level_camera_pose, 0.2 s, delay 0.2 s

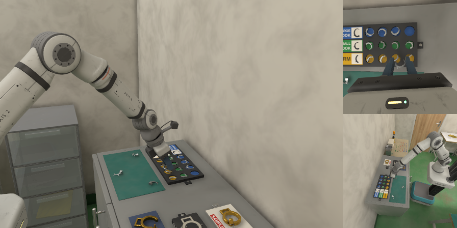R -3 546 942, 37 90 21, 44 3 -90, 30. Base. Camera 599, 1 34 94, 100 -2 0
R499637486537590521544503410030 B500500500

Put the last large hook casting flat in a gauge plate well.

R522638488544586525545503411029
